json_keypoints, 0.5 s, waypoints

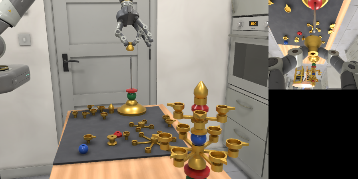R 653 147 362, 6 -45 -89, 99 13 0, 15, tips 0 -21 175, 30 98 175, 0 17 178, -30 95 176. Base. Camera 616 -1077 438, 4 97 -25, 100 -5 -2
{"arm": {"points": [645.9, 201.3, 469.1, 635.3, 145.2, 362.0, 670.4, 149.8, 362.0], "thumb": [0.0, -21.2, 175.4], "index": [30.3, 98.0, 175.3], "middle": [0.0, 17.5, 177.6], "ring": [-30.3, 94.9, 176.2]}, "base": [0.0, 0.0, 0.000]}

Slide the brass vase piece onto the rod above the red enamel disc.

{"arm": {"points": [646.6, 201.1, 329.6, 643.9, 146.2, 222.4, 665.1, 149.3, 222.4], "thumb": [0.0, -10.6, 171.5], "index": [30.3, 97.6, 175.5], "middle": [0.0, 1.3, 171.4], "ring": [-30.3, 94.9, 176.1]}}
